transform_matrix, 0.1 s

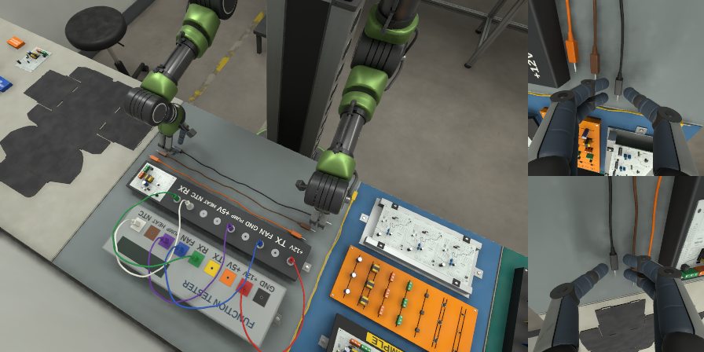R 340 -232 38, 17 -9 -98, 99 0 17, 20, tips 0 -20 146, 12 18 147, -12 18 146. L 339 267 38, 16 9 -98, -99 0 -16, 20, tips 0 20 146, 12 -18 147, -12 -18 146. Base. Camera 612 238 796, -37 -21 -91, -47 88 -1
right matrix: 0.013 0.985 0.171 0.340 0.996 0.002 -0.087 -0.232 -0.086 0.172 -0.981 0.038; gripper: 0.020; thumb: 0.000 -0.020 0.146; index: 0.012 0.018 0.147; middle: -0.012 0.018 0.146
left matrix: 0.017 -0.987 0.159 0.339 -0.996 -0.003 0.086 0.267 -0.085 -0.160 -0.983 0.038; gripper: 0.020; thumb: 0.000 0.020 0.146; index: 0.012 -0.018 0.147; middle: -0.012 -0.018 0.146
base: 0.000 0.000 0.000

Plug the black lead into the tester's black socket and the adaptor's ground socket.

right matrix: 0.025 0.994 0.108 0.342 0.996 -0.015 -0.093 -0.232 -0.090 0.110 -0.990 0.019; gripper: 0.011; thumb: 0.000 -0.015 0.146; index: 0.012 0.013 0.147; middle: -0.012 0.014 0.147
left matrix: 0.047 -0.994 0.100 0.338 -0.995 -0.038 0.094 0.268 -0.090 -0.104 -0.991 0.018; gripper: 0.010; thumb: 0.000 0.014 0.146; index: 0.012 -0.012 0.147; middle: -0.012 -0.014 0.146
